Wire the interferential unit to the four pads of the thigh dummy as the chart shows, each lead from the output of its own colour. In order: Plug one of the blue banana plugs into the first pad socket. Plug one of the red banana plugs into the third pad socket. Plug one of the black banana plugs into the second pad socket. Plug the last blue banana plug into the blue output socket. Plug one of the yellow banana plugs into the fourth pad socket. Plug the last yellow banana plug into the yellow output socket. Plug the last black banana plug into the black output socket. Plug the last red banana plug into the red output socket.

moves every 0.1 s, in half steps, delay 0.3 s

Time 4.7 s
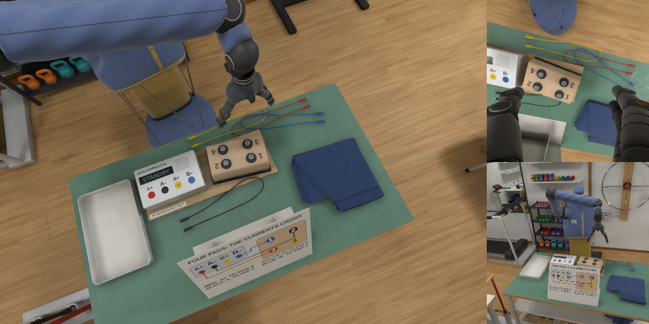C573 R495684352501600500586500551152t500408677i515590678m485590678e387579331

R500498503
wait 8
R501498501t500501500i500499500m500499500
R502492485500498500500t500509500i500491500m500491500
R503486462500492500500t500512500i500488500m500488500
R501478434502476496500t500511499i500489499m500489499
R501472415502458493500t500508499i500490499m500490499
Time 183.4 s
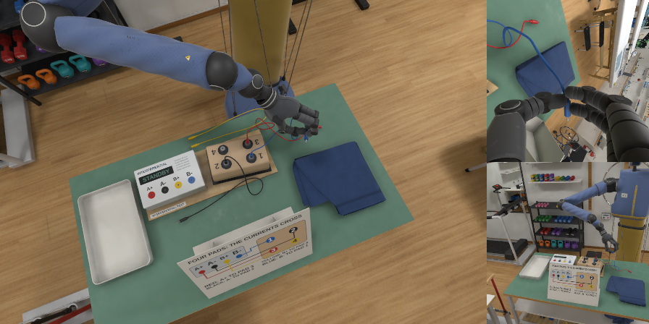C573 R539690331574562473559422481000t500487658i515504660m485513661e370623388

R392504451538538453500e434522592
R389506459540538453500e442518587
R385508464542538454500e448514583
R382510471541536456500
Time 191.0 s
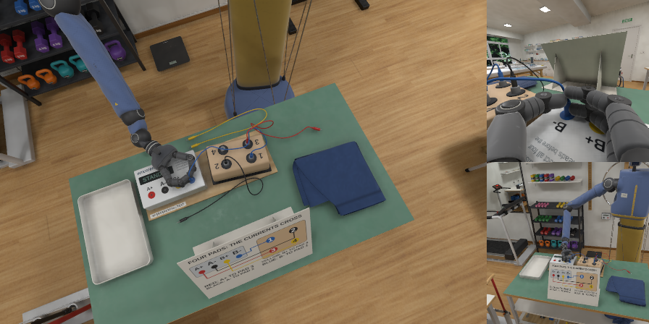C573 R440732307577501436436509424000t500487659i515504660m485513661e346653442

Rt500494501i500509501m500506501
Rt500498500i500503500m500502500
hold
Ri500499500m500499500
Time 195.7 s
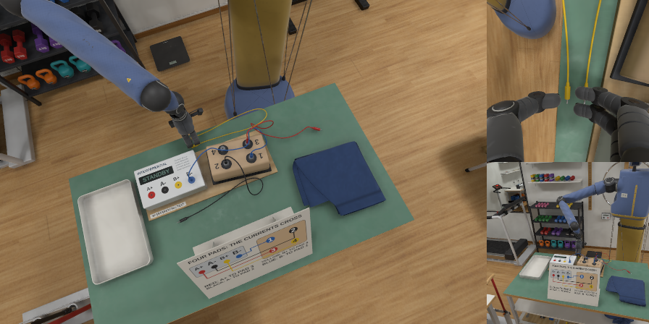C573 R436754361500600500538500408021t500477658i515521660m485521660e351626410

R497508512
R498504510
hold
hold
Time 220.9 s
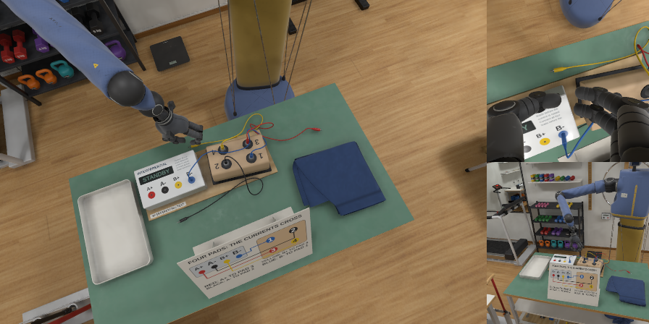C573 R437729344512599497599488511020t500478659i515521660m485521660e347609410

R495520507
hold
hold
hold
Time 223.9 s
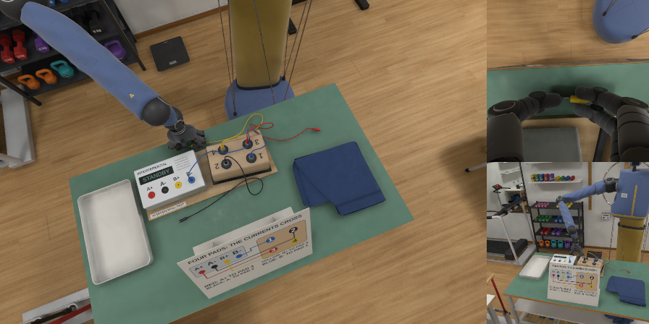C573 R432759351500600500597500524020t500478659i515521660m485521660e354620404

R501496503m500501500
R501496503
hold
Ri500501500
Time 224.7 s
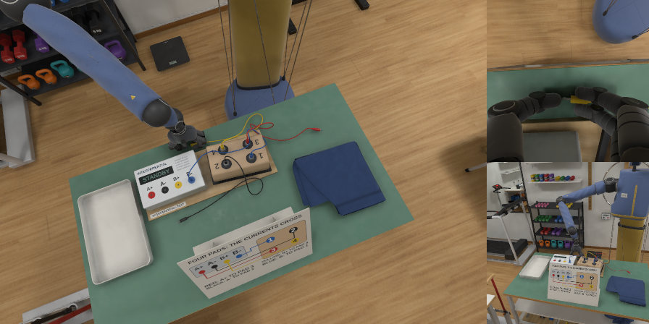C573 R432760351500600500597500524020t500478659i515521660m485521660e354620404

R498494523
R494494532
R493496534
R494498532
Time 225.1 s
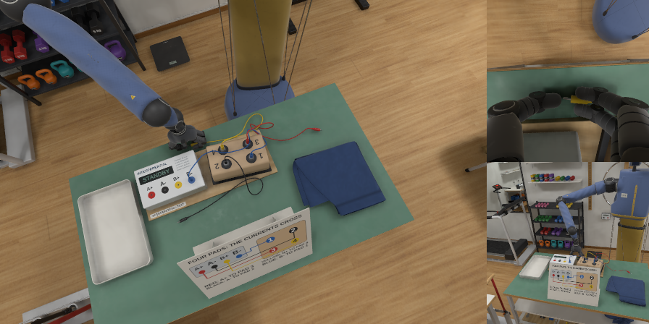C573 R431760353500600500597500524021t500478659i515521660m485521660e353620405

R495496528
R498488516
R500476506
R502464501
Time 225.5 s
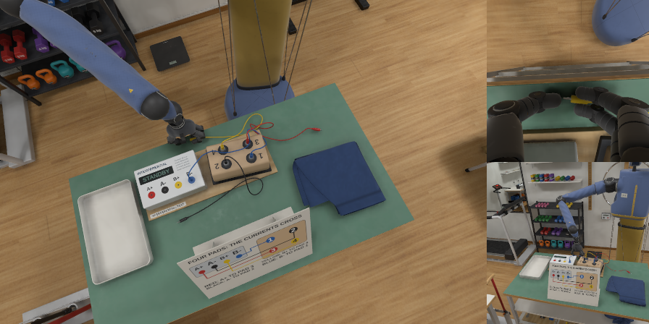C573 R430760359500600500597500524021t500478659i515521660m485521660e350620409

R501462503
R501474503
R502488501
R502496501
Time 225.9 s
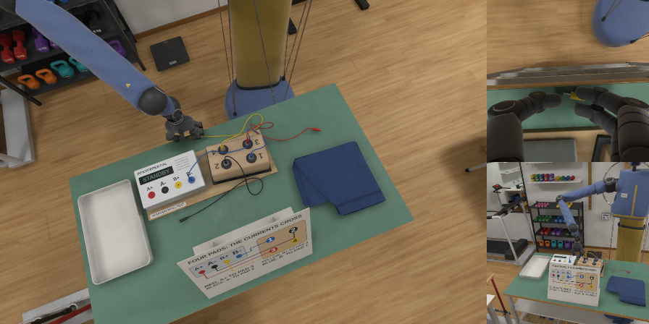C573 R430755360500600500597500524021t500478659i515521660m485521660e349617410

hold
hold
R500492504500504500500
R499486508500514500500
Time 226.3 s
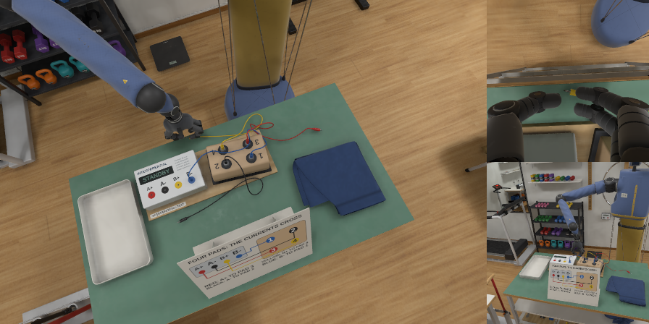C573 R430753360500600500597500524021t500478659i515521660m485521660e348617410

R495484513501540498500e488490515
R491484518503564497500
R491484518503572497500
R492486514503570499500
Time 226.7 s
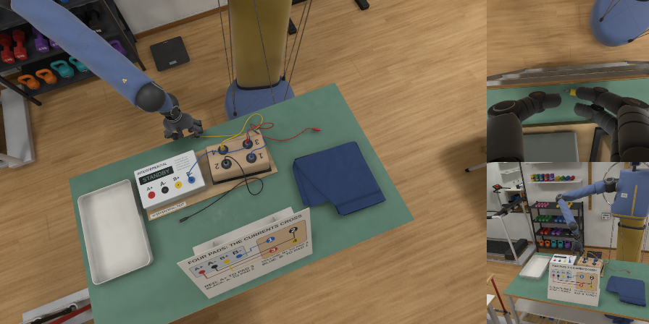C573 R429751361501600500599499510021t500478659i515521660m485521660e347616412

R494488509503568499500
R498488506503568499500
R504486501502568501500e499500504
R508484497501568503500e504500495
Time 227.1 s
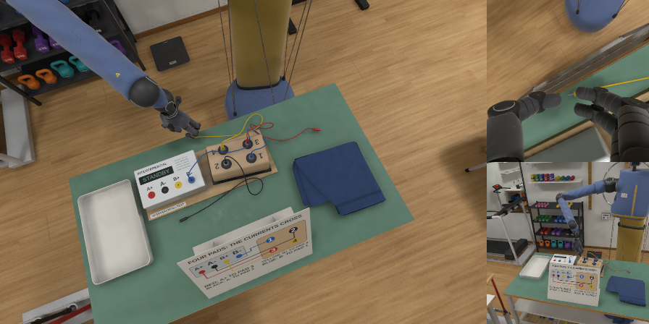C573 R427749363503600501594498465021t500478659i515521660m485521660e344615417

R509486493500568504500e506502491
R510486491500568504500e508506490
R513486488500570504500e509506488
R513486490500568504500e510504487
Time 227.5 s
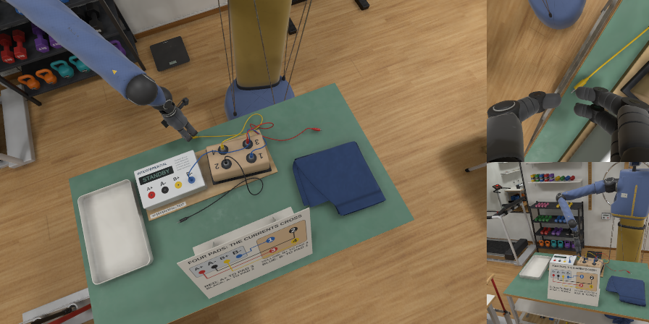C573 R427746363503600501565499424021t500478659i515521660m485521660e344615416

R509486493499550504500
R506486496499530502500
R504492501500514500500
hold
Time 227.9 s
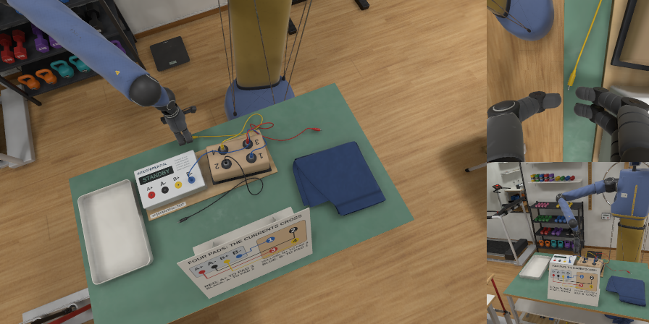C573 R430744360500600500517500401021t500478659i515521660m485521660e346616414

hold
R502496501
hold
hold
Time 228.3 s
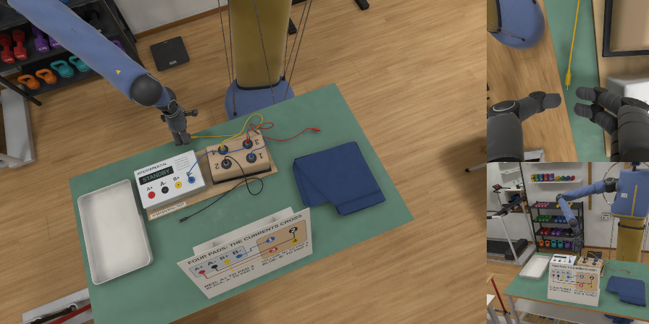C573 R430743360500600500511500401021t500478659i515521660m485521660e346616414

hold
R512508503
R522520504499502502500
R535540505499504502500
R542552503500506500500
R533552502500506500500
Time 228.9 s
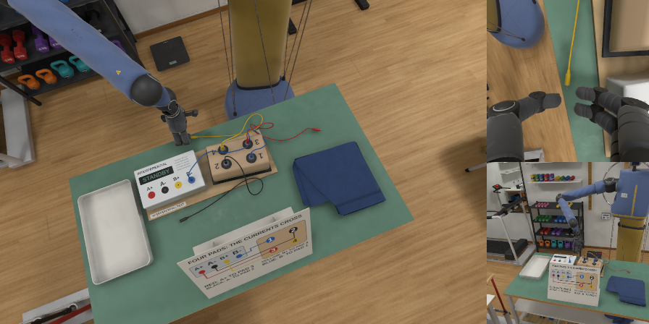C573 R432745360500600500511500401021t500478659i515521660m485521660e348618412

R518542503
R507534503
R501526503e505510498
R502516501
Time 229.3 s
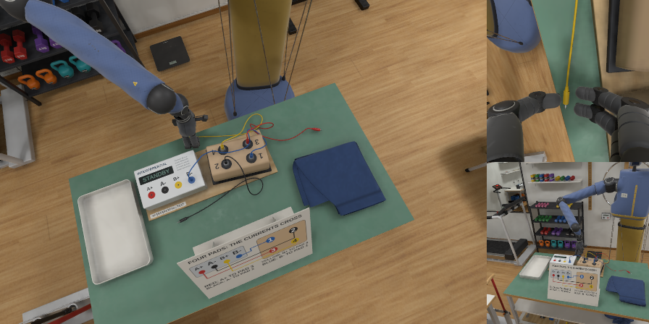C573 R438755360500600500507500400021t500478659i515521660m485521660e353625407

R503508499
hold
Ri500500501
hold
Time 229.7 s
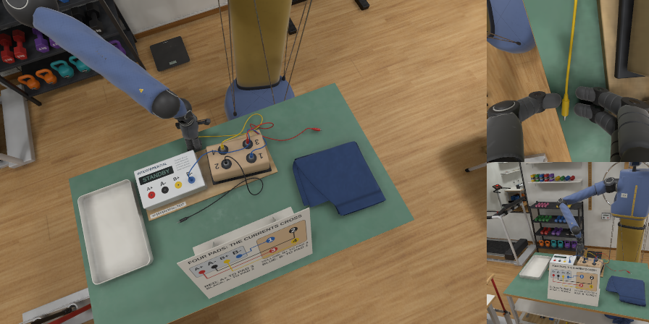C573 R438761360499600500507500400020t500478658i515521659m485521660e354627407

Rt500499500
hold
Rm500501501
Rt500504501i500497501m500497501
Rt500505501i500496501m500496501
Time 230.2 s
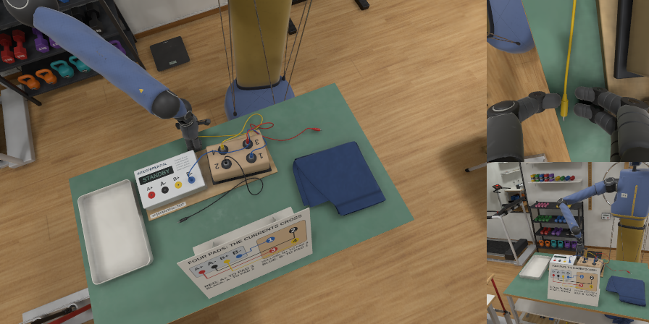C573 R438761359500600500507500400020t500477658i515520659m485520659e354627407

Ri500496501m500496501
Rt500504500i500495500m500495500
Rt500503500i500495500m500495500
Rt500503500i500495500m500495500
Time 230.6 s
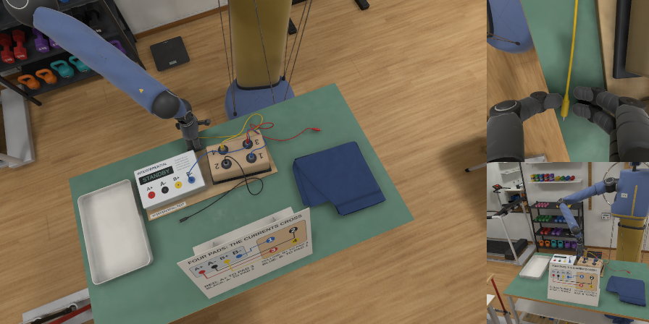C573 R438760359500600500507500400012t500482658i515516660m485517660e354627407

Rt500503501i500496501m500496501
Rt500498500i500496500m500501500
Ri500495500
Ri500495500m500502500
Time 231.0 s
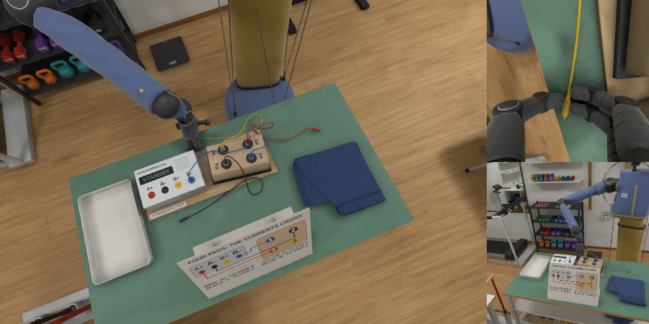C573 R438760359500600500507500400006t500484659i515512660m485513660e354627407

hold
Ri500496501
Ri500496501
Rt500501501i500499501
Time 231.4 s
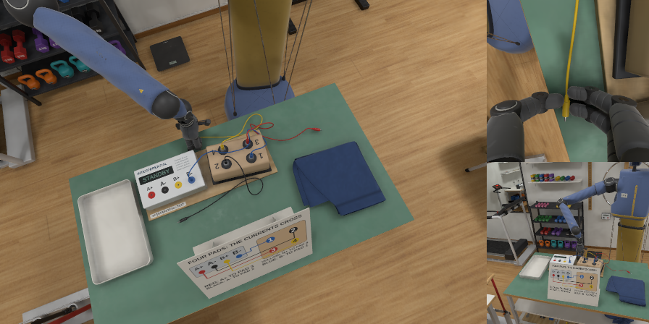C573 R438761359500600500507500400006t500482658i515507660m485514659e354627407

Rt500507497i500497497m500495498
Rt500514493i500492494m500490495
Rt500517490i500488492m500486493
R503494503i500488493
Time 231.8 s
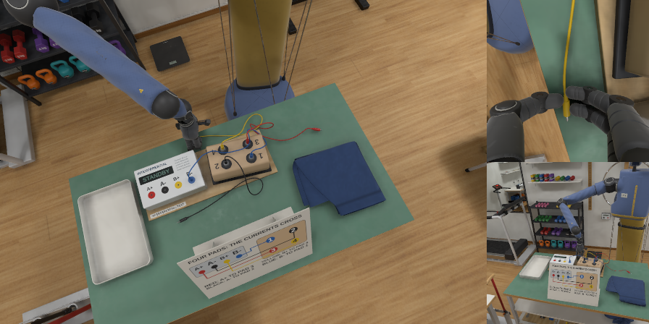C573 R438761359500600500507500400004t500483658i515506659m485514659e354627407

R503486503
R503476503t500513493i500490494m500487494
R501466503t500510495i500492496m500490495
R502458501
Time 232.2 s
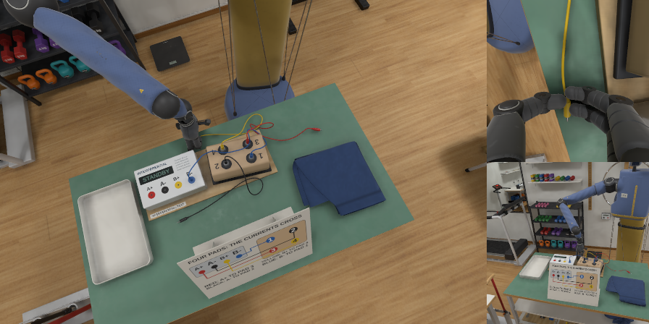C573 R438760359500600500507500400000t500486657i515504658m485513659e354627407

R502456501m500489495
R501472503t500511494
R501488503
Ri500491496
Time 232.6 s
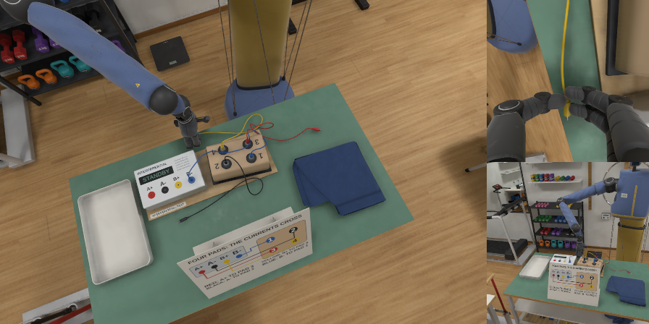C573 R438752359500600500507500400000t500486657i515504659m485513660e352623408

hold
R502494501t500511494i500492496
R500480494t500510495m500490496
R498460482501500496500i500493496m500491496
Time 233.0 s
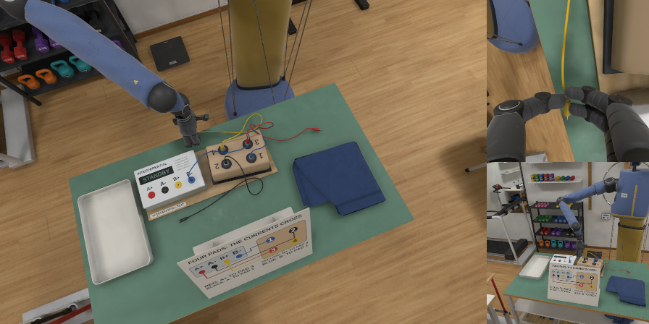C573 R438751359500600500507500400000t500486658i515503659m485512660e352623408

R492436465504502480500t500509495i500494496e469462529
R487424452506504464500i500493496e452452552
R482428448510506452500t500510494m500490495
R483440444516508448500t500511494i500492496
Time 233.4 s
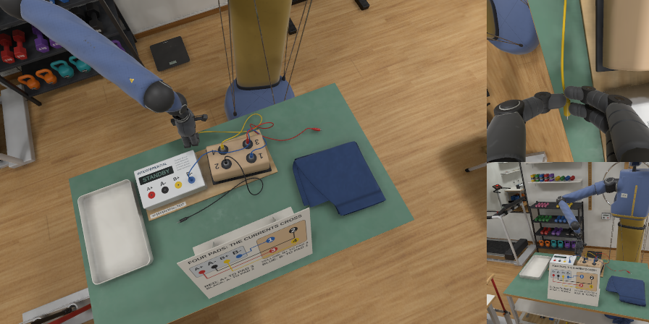C573 R438744355505600501507501400000t500486659i515503660m485512661e349619410

R482452441520510448500i500492495
R484458442522512449500
R485458440522516449500
R484458438522522449500
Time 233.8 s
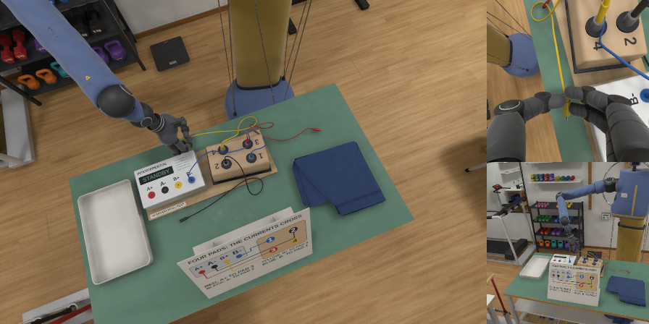C573 R435731344539591510503510400000t500486659i515503660m485512661e343613418

R483464440517532451500
R485468445509540454500e486526535
R487476456500542461500e473518558
R492480467491542468500e466518570
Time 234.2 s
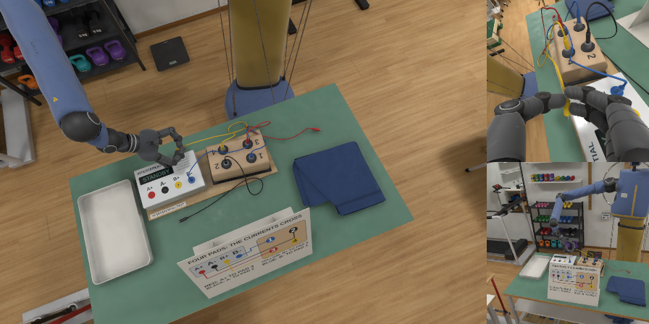C573 R432722330571570513493525403000t500486659i515503660m485512661e343617419

R495486474486540475500
R495488479481538477500
R497494480478538479500
R497496480476538478500
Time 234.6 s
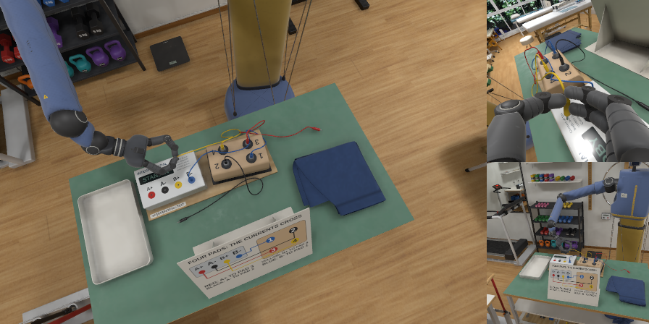C573 R430718321585551489473526407000t500486659i515503660m485512661e337620432

R496498477473536476500
R497500475469534475500
R497504464466534472500
R496510451464534466500
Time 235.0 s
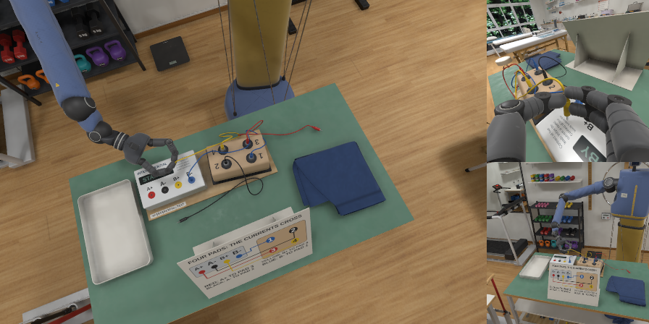C573 R429716314585532458452515414000t500486659i515503660m485512661e333625444

R494524455469526470500
R495540468481516482500e545590490
R498540484490510492500
R500532494
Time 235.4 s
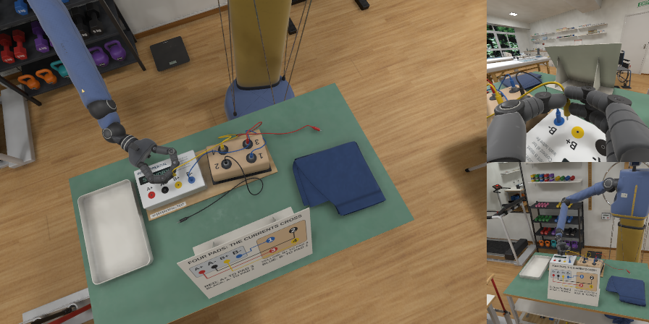C573 R428719304579505439439508421000t500486659i515503660m485512661e339642447

R501520503t500510494i500493496
Rt500508496i500495497m500492496
hold
hold
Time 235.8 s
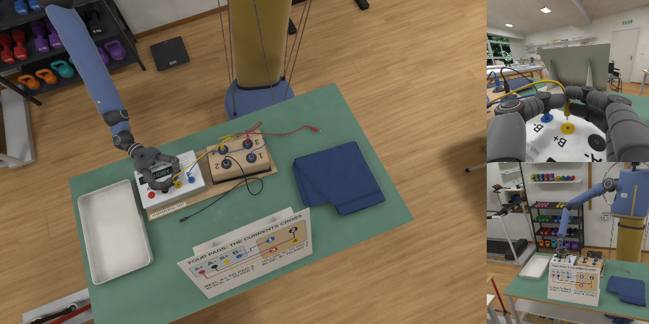C573 R427725303577501436436507423000t500486659i515503660m485512661e343650446

hold
R502498501t500510494i500493496m500491495
R502502501t500512493i500491495m500488494
R502506501501500498500t500513492
R501508503i500491494
